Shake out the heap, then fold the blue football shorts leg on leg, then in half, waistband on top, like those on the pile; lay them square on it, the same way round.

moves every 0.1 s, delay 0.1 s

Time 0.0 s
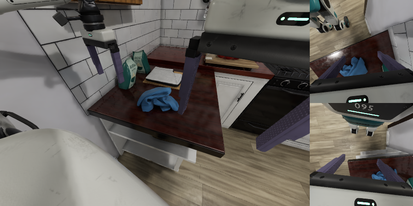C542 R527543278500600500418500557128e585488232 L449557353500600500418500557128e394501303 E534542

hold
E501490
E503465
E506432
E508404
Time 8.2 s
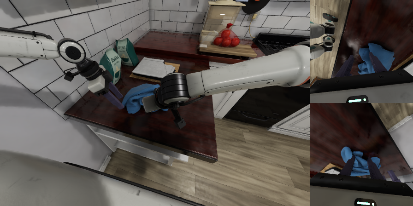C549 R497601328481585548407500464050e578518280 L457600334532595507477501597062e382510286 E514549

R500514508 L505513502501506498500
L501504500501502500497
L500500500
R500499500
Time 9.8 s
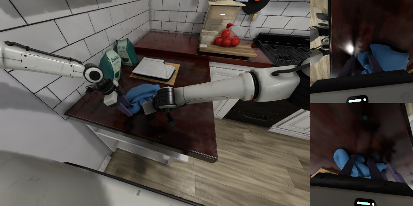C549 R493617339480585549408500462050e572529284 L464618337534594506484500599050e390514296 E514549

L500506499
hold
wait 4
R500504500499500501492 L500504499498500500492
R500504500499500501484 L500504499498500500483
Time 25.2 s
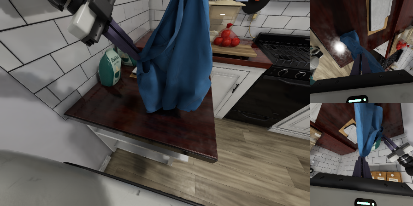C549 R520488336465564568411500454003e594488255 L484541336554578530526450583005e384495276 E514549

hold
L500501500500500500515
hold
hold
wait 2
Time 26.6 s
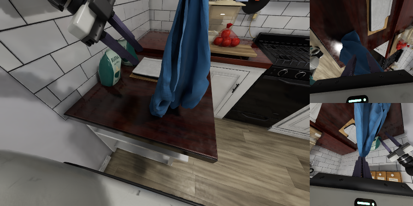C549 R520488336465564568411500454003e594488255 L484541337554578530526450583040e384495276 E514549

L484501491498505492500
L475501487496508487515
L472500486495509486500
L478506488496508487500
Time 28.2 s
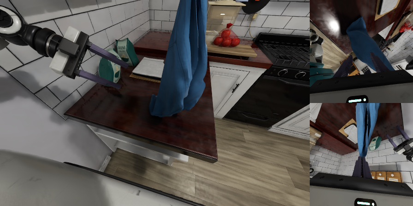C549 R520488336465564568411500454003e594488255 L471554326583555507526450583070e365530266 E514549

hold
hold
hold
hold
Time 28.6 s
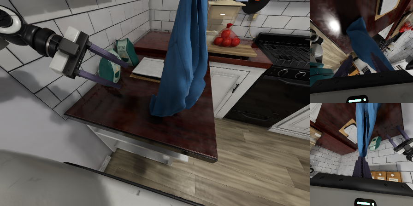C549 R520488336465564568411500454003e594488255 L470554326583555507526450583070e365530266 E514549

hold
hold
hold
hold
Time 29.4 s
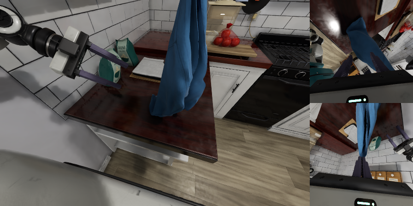C549 R520488336465564568411500454003e594488255 L471554326583555507526450583070e365530266 E514549

hold
hold
hold
hold
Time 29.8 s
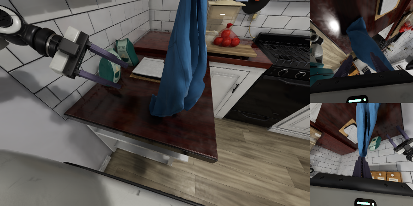C549 R520488336465564568411500454003e594488255 L471554326583555507526450583070e365530266 E514549

hold
hold
hold
hold
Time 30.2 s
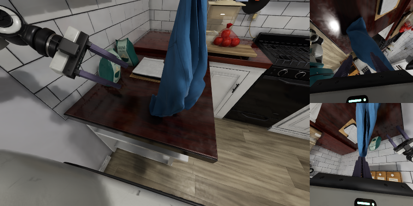C549 R520488336465564568411500454003e594488255 L471554326583555507526450583070e365530266 E514549

hold
hold
hold
R501492502498504504500
R502486505495509508500
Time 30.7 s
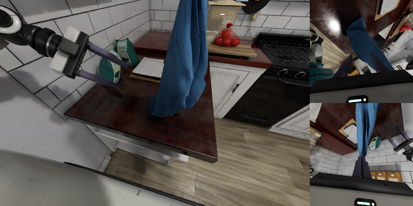C549 R520487337465564568410497456003e593488255 L470554326583556507526450583070e365530266 E514549

R502483506495511509500 L500500500
R502483507495512509500
R502483507495512509500
R502484506495511509500
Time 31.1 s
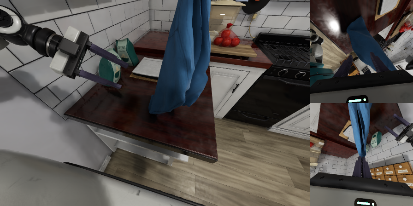C549 R521479340468566568405481473003e586484256 L471554326583556507526450583070e365530266 E514549

R502484506495511509500
R502483506495512509500
R502484506495512508500
R502485506496512508500
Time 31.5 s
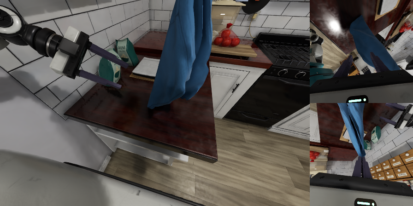C549 R522473342471567568406467492003e577479256 L471554326583556507526450583070e365530266 E514549

R502490505496512510500
R501495503496513511500
R501498502496513512500
R501498502496513512500
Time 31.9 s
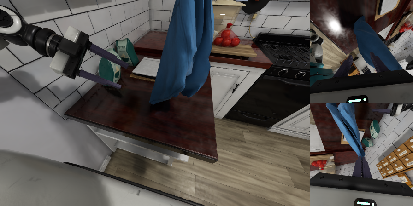C549 R522470344473567569413453512003e573478256 L471554326583556507526450583070e365530266 E514549

R501498502496513512500
R501498501496514511500
R501498501496514511500
R500498501496513512500
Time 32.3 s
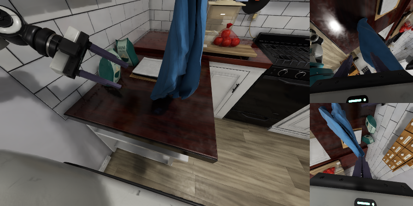C549 R523469345476567570427440533003e571477256 L471554326583555507526450583070e365530266 E514549

R500499502496513512500
R501499502496513511500
R501498501496514511500
R501498501496514512500
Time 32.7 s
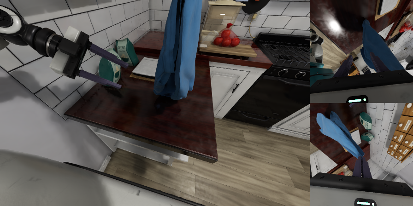C549 R523469346478568570447431550003e569476256 L471554326583555507526450583070e365530266 E514549

R500498502496513512500
R500498502496513512500
R500498501496513511500
R501498501496513511500
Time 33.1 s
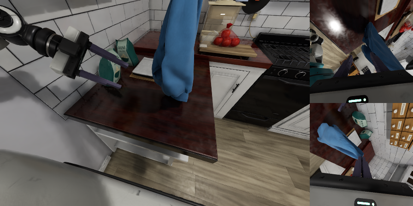C549 R523469347480569570472428563003e566476256 L471554326583555507526450583070e365530266 E514549

R501499501496514512500
R501499501496514512500
R501498501496513511500
R500498501496512511500
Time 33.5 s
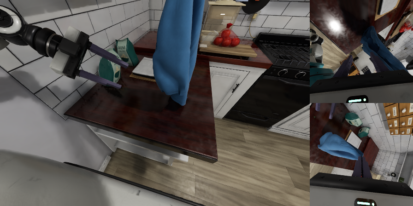C549 R524468347482570569499430571003e562475256 L471554326583556507526450583070e365530266 E514549

R500498501498508507500
R500499500
hold
hold
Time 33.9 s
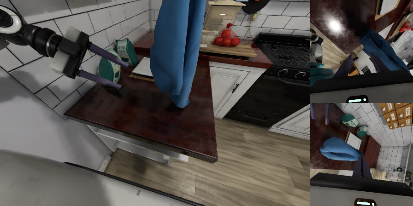C549 R524468347483570569508431572003e561475256 L471554326583555507526450583070e365530266 E514549

hold
hold
hold
hold
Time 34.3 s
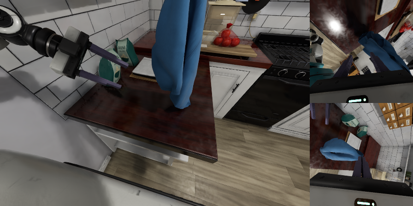C549 R524468347483570569508431572003e561475256 L471554326583555507526450583070e365530266 E514549

hold
hold
hold
hold
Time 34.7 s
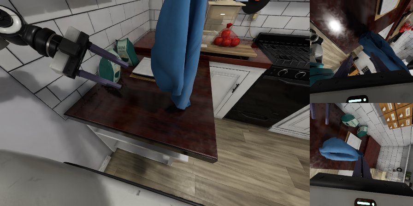C549 R524468347483570569508431572003e561475256 L471554326583555507526450583070e365530266 E514549

hold
hold
hold
hold
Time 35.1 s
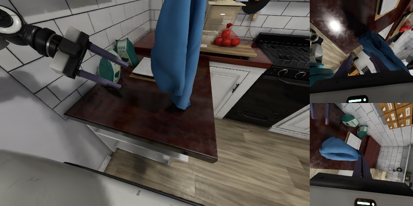C549 R524468347483570569508431572003e561475256 L471554326583555507526450583070e365530266 E514549

hold
hold
hold
hold
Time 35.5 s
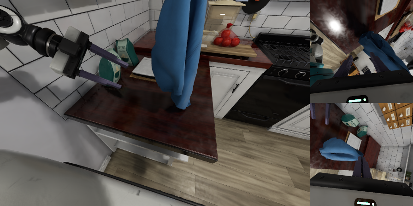C549 R524468347483570569508431572003e561475256 L471554326583555507526450583070e365530266 E514549

hold
hold
hold
hold
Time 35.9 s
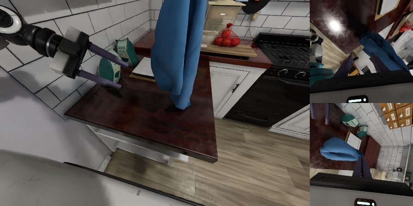C549 R524468347483570569508431572003e561475256 L471554326583555507526450583070e365530266 E514549

hold
hold
hold
hold
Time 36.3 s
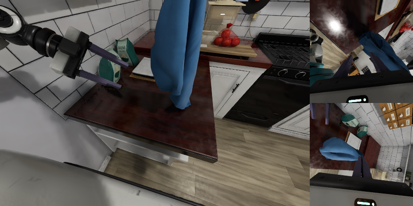C549 R524468347483570569508431572003e561475256 L471554326583555507526450583070e365530266 E514549

hold
hold
hold
hold
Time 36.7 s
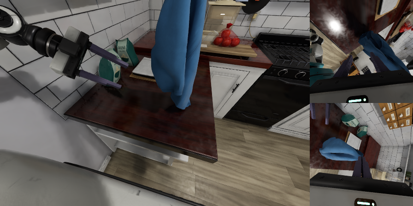C549 R524468347483570569508431572003e561475256 L471554326583555507526450583070e365530266 E514549

hold
hold
hold
hold
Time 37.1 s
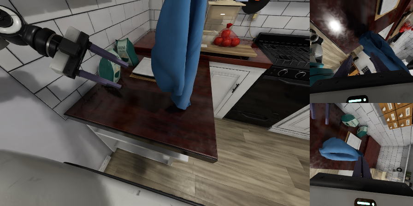C549 R524468347483570569508431572003e561475256 L471554326583555507526450583070e365530266 E514549

hold
hold
hold
hold
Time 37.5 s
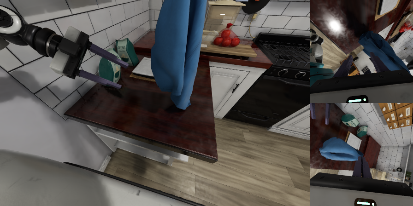C549 R524468347483570569508431572003e561475256 L471554326583555507526450583070e365530266 E514549

hold
hold
hold
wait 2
R498499495500498500500 L502498502495500499500
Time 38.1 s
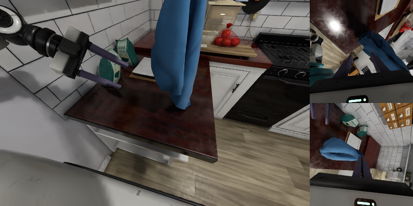C549 R524468347483570569508431572003e561475256 L471554326583555507526450583070e365530266 E514549

R497499491500495500500 L504495505491499497497
R497499489500494501500 L505494506489499496500
R497500489500494501500 L505494506489498495500
R497500489500494500500 L504494506490498495500
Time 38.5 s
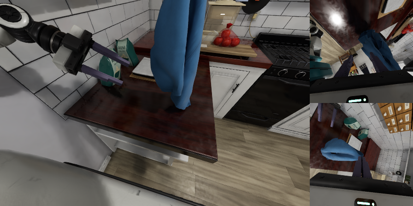C549 R522468343477570567502431572003e567475255 L473552329586551500522463590067e368525270 E514549

R496499488500494500500e510498494 L504494506490498496497
R496499488500494500500e510498494 L504494505490499496500
R497499488500494500500 L505493505490499496500
R497500489499494501500 L504494506489498496500
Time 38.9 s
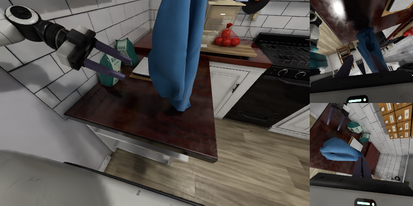C549 R521468338471570565495431572003e572475253 L475549331589546494519476595064e370521274 E514549

R497500490499494501500 L504494506489498496497e505499509
R497499489500494500500 L504494506490499496500e504506510
R496499489500494500500 L504494506489499496500e504511511
R496499489500494500500 L504494506489498495500e503515510
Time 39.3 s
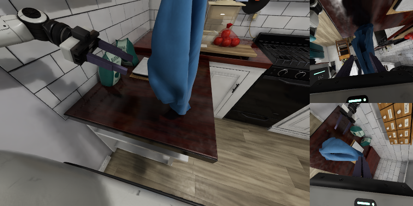C549 R519468333465570562489431572003e575476252 L476546334591539489515492598061e373523279 E514549

R497500490500495500500 L504494505490498496500e503514509
R498500493500497500500 L502496503494499498500e502507505
hold
hold
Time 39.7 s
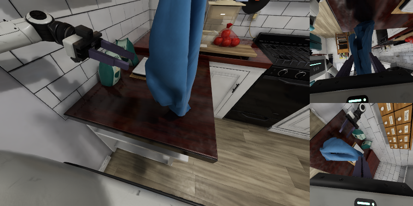C549 R519468331462571560485431571003e577476252 L477545335593534487514501599061e373526281 E514549

L500500500
hold
hold
hold
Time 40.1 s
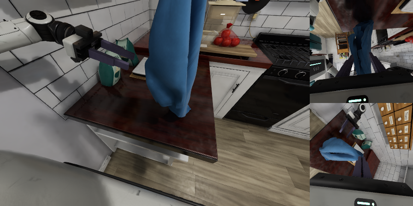C549 R518468331462571560485432571003e577476252 L477545335593534487514501599061e373526281 E514549

hold
hold
hold
hold
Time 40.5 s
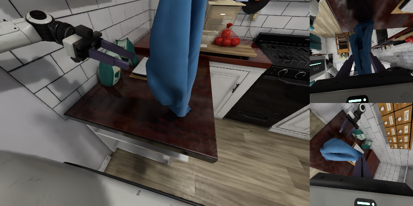C549 R518468331462571560485432571003e577476252 L477545335593534487514501599061e373526281 E514549

hold
hold
hold
hold
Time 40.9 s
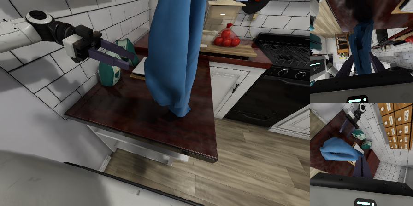C549 R518468331462571560485432571003e577476252 L477545335593534487514501599061e373526281 E514549

hold
hold
hold
hold
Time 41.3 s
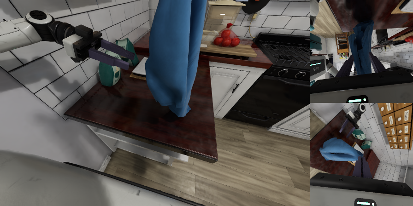C549 R518468331462571560485432571003e577476252 L477545335593534487514501599061e373526281 E514549

hold
hold
hold
hold
hold
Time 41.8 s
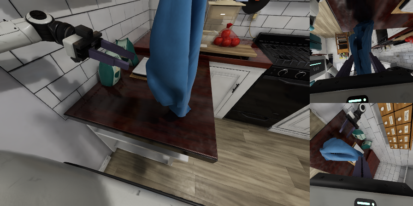C549 R518468331462571560485432571003e577476252 L477545335593534487514501599061e373526281 E514549

hold
hold
hold
hold
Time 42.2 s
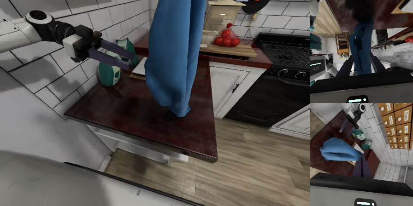C549 R518468331462571560485432571003e577476252 L477545335593534487514501599061e373526281 E514549

hold
hold
hold
hold
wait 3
